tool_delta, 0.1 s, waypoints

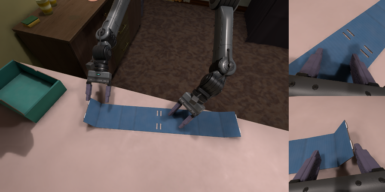R -213 581 353, -10 53 -85, -100 -5 8, 74. L 138 620 271, -59 69 -41, -57 0 82, 61. Base. Camera 641, 0 84 54, 100 0 0

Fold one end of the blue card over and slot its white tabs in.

R510469490498510496499 L490505503501498500500 B500500500
